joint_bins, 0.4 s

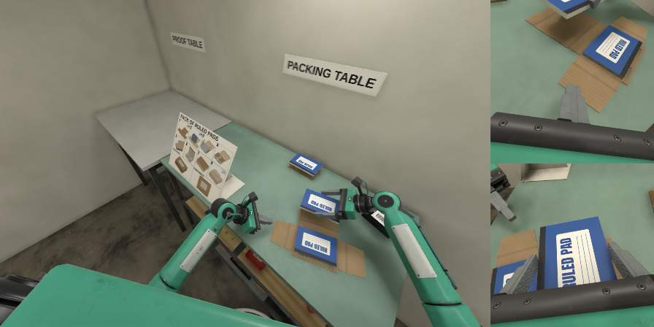R joints 17 33 -15 97 82 -72 122, 586 -205 989, 23 78 -58, 96 -29 -1, 104. L joints 3 10 -23 111 -131 68 -44, 488 -6 949, 27 -77 -57, -94 -33 0, 0. Torso joints 796. Base. Camera 135 16 1592, 71 15 -69, 21 -98 0

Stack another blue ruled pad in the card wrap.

81 147 143 172 140 131 122 213 128 128 128 128 128 128 128 0 128 128 128 128
